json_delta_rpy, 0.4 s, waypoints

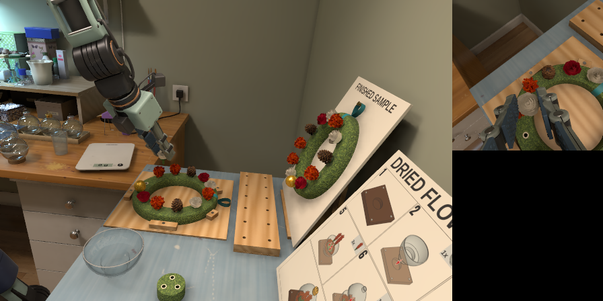R 489 106 97, 42 39 -82, 68 -73 1, 28. Camera 415 -603 410, 30 87 -40, 95 -29 7

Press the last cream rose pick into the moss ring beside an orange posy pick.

{"arm": {"position": {"x": -29.0, "y": 1.8, "z": -19.1}, "rotation": {"roll": 0.0, "pitch": 0.3, "yaw": 0.2}, "grip": 0.19}}
